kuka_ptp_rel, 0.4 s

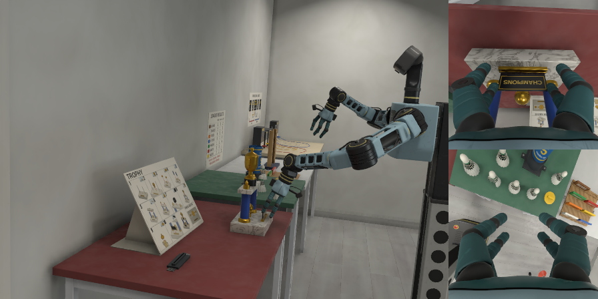R joints 49 76 -28 126 74 -99 107, 455 -345 364, 41 -11 -91, 33 -91 25, 48, tips 19 -32 131, 19 32 131, -19 33 131, -19 -33 131. L joints 56 47 -76 84 -128 60 134, 583 262 83, 39 1 -92, -2 100 0, 101, tips 19 59 131, 19 -59 131, -19 -51 130, -19 50 131. Torso joints 730. Base. Camera 317 2115 587, 25 -96 -14, -96 -26 6

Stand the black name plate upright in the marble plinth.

R: GRIP(48.7)
L: PTP_REL {A1 -0.62, A2 0.67, A3 -0.13, A4 0.78, A5 -0.82, A6 -1.05, A7 0.20}
L: GRIP(101.6)
